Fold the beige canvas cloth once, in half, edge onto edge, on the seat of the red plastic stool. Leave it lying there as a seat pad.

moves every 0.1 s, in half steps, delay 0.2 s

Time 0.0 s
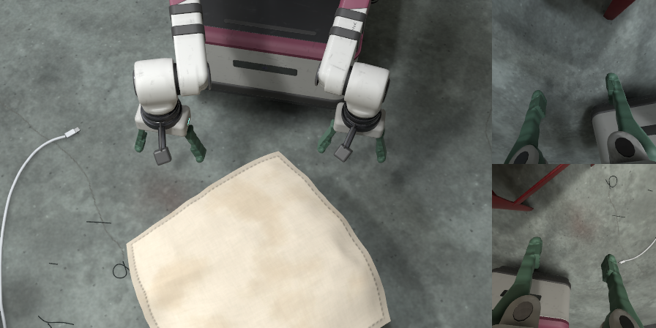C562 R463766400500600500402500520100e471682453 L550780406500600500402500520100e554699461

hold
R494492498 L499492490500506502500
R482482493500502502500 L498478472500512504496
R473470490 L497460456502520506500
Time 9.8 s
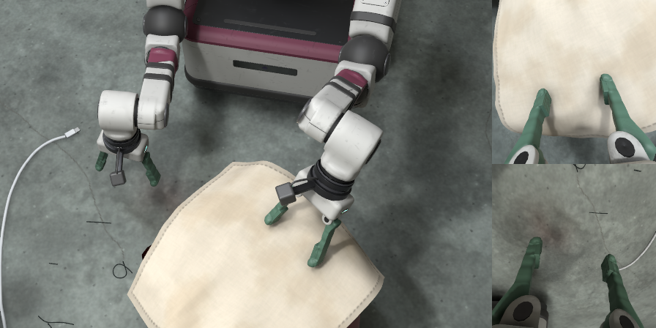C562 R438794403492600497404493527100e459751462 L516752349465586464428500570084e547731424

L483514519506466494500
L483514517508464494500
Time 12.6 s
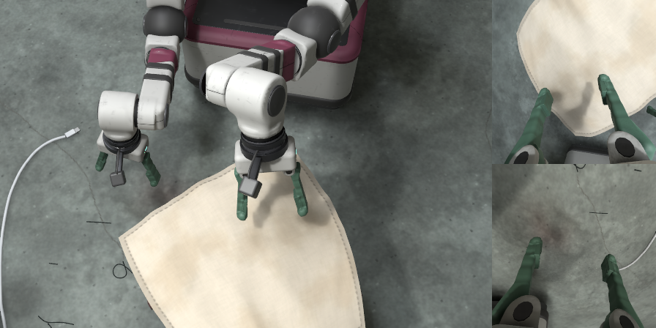C562 R438795403492600497404493527100e459751462 L511736355509592463401511503077e527712424

L550492503487554487497
L548496505485554487500
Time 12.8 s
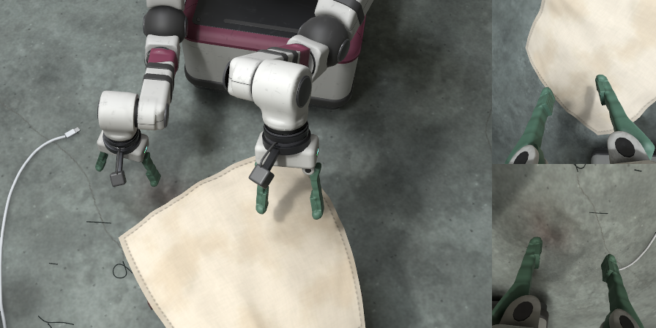C562 R438795403492600497404493527100e459751462 L517734354505590457404516523071e531718424

L544498507483554485497
L540500508481552481500
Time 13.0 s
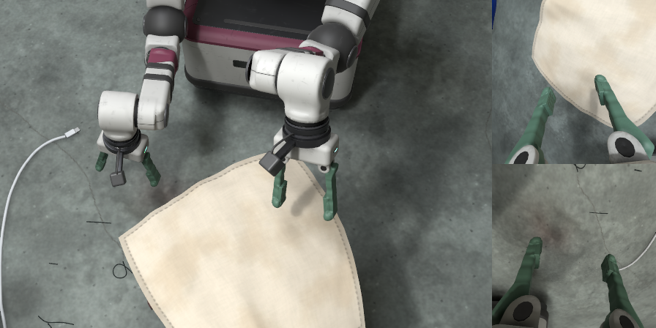C562 R438795403492600497404493527100e459751462 L524733355498587450414524545068e538726425

L538500508479552481497
L533502510479550479500
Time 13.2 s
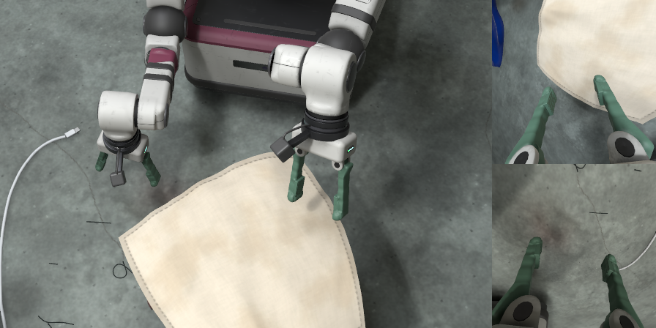C562 R438795403492600497404493527100e459751462 L528733356493583445427533559065e541731427

L531502512477548479496
L527502514477548477500
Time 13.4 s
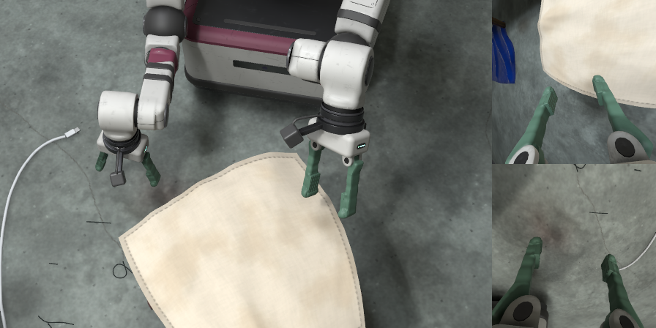C562 R438795403492600497404493527100e459751462 L532733357488579440442544569062e545736429

L525504514477548475497
L521506513475546474500
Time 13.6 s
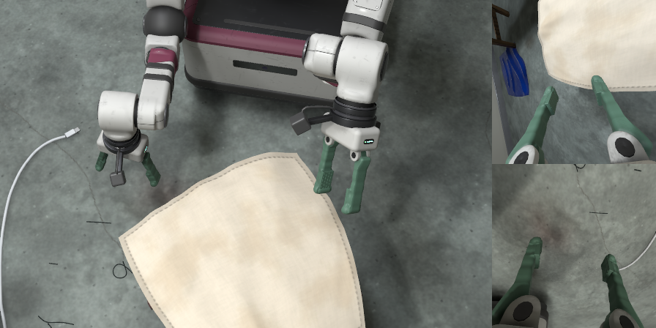C562 R438795403492600497404493527100e459751462 L535734359484575436459554574058e549740431

L519506513475546474497
L515508515476546473500
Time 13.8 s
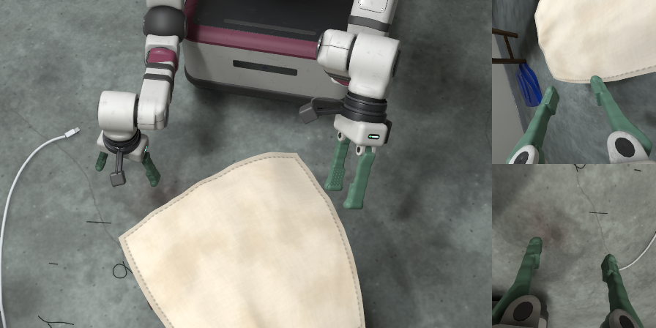C562 R438795403492600497404493527100e459751462 L538734360479570432478564573056e553744434

L511510515476544473497
L509512515476544473500
